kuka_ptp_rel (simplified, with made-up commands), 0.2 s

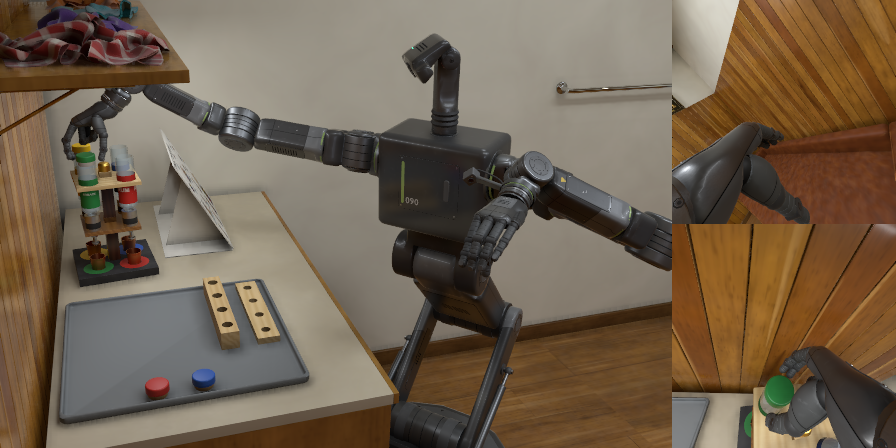R joints 106 70 -59 44 55 -81 33, 472 -748 1150, 28 14 -95, 47 -88 1, 60, tips 15 9 125, 23 85 125, 7 84 125, -10 41 61, -22 40 55. L joints 76 70 -45 128 49 -75 53, 497 287 1136, 50 0 -87, -87 0 -50, 96, tips 15 12 123, 21 -106 124, 4 -106 125, -13 -107 122, -28 -104 102. Torso joints 265. Base. Camera 1565 671 1665, -78 -49 -38, -54 84 1

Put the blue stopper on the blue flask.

R: PTP_REL {A1 0.48, A2 -0.30, A3 0.01, A4 -0.25, A5 -0.32, A6 -0.30, A7 -0.11}
R: GRIP(61.3)
R: SET_ring({ring_x 0.0, ring_y -0.7, ring_z 2.4})
R: SET_little({little_x 0.6, little_y -0.8, little_z 2.0})
